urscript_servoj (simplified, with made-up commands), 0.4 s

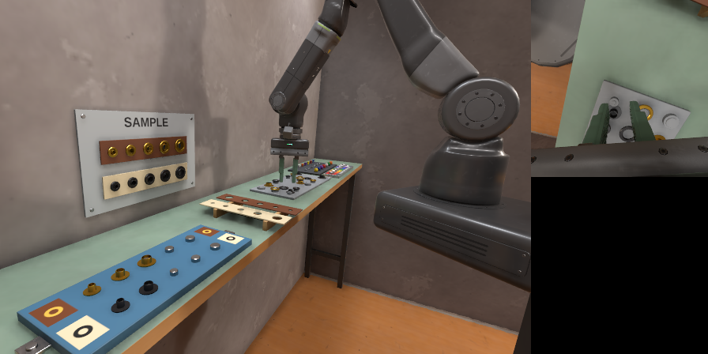R joints -31 45 102 0 33 66, 455 165 60, 0 0 -100, 58 82 0, 27. Torso joints 494. Base. Camera -217 654 244, 83 -51 -22, -51 -86 5
servoj([-0.5462, 0.7851, 1.7799, 0.0061, 0.5785, 1.1569])
rq_move(193)
set_torso([0.494])
set_base([0.000, 0.000, 0.0000])

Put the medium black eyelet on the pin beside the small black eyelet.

servoj([-0.4764, 0.8338, 1.7650, 0.0039, 0.5453, 1.1419])
